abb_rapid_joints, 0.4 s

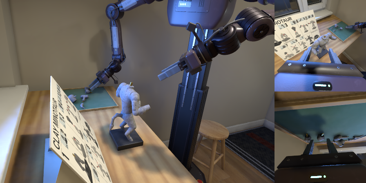R joints 26 66 -125 77 53 -35 -68, 275 -535 47, 68 -35 -65, 46 89 0, 44. L joints 45 64 -67 113 -35 3 -125, 469 84 315, 28 -74 -62, -94 -35 0, 59. Torso joints 945. Base. Camera 1006 368 474, -76 -55 -36, -61 79 8
T_ROB_R: MoveAbsJ [25.5,66.2,-124.8,76.8,52.8,-35.2,-68.3], vmax, fine, tool0;
T_ROB_R: g_MoveTo 43.8;
T_ROB_L: MoveAbsJ [45.0,63.5,-66.8,113.2,-34.9,3.4,-125.0], vmax, fine, tool0;
T_ROB_L: g_MoveTo 59.4;
Set_torso [944.9];
Set_base [0.0,0.0,0.0];

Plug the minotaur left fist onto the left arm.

T_ROB_R: MoveAbsJ [25.1,63.4,-123.4,71.7,50.0,-34.7,-65.4], vmax, fine, tool0;
Set_base [-0.1,-0.1,0.0];
